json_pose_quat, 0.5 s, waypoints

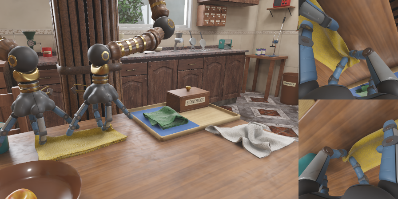R 403 -324 31, 0 2 -100, 98 20 0, 15, tips 0 -19 177, 132 0 169, 0 16 176, -135 0 167. L 405 -98 32, 1 -3 -100, -99 -16 0, 12, tips 0 17 177, 132 0 169, 0 -14 176, -137 0 165. Base. Camera 1167 -307 389, -83 47 -30, 49 87 0
{"right": {"position": [0.403, -0.324, 0.031], "rotation": [0.008, -0.632, -0.775, -0.009], "gripper": 0.015, "thumb": [0.000, -0.019, 0.177], "index": [0.132, 0.000, 0.169], "middle": [0.000, 0.016, 0.176], "ring": [-0.135, 0.000, 0.167]}, "left": {"position": [0.405, -0.098, 0.032], "rotation": [0.009, 0.762, -0.648, 0.013], "gripper": 0.012, "thumb": [0.000, 0.017, 0.177], "index": [0.132, 0.000, 0.169], "middle": [0.000, -0.014, 0.176], "ring": [-0.137, 0.000, 0.165]}, "base": [0.000, 0.000, 0.000]}

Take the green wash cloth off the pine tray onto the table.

{"right": {"position": [0.396, -0.322, 0.032], "rotation": [0.009, -0.603, -0.798, -0.008], "gripper": 0.040, "thumb": [0.000, -0.029, 0.179], "index": [0.145, 0.000, 0.159], "middle": [0.000, 0.029, 0.179], "ring": [-0.146, 0.000, 0.158]}, "left": {"position": [0.397, -0.098, 0.033], "rotation": [0.008, 0.763, -0.647, 0.011], "gripper": 0.038, "thumb": [0.000, 0.028, 0.179], "index": [0.146, 0.000, 0.158], "middle": [0.000, -0.028, 0.179], "ring": [-0.146, 0.000, 0.157]}}
